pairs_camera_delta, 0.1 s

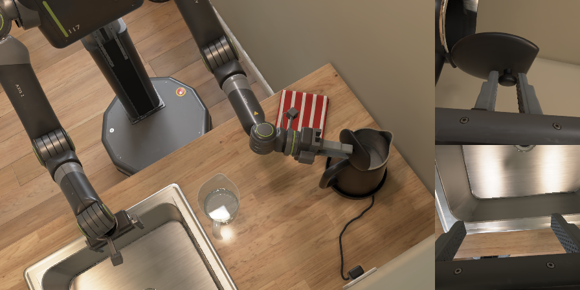R -258 243 1347, 9 34 94, -86 50 -10, 110. L 320 16 1263, 98 16 -6, 1 -40 -91, 23. Camera 1508, -9 -34 -94

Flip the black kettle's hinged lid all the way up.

R: position x=+0 y=+0 z=+0 | L: position x=+0 y=+1 z=+1 rotation rx=+0.0 ry=-0.2 rz=+0.2 grip=+26
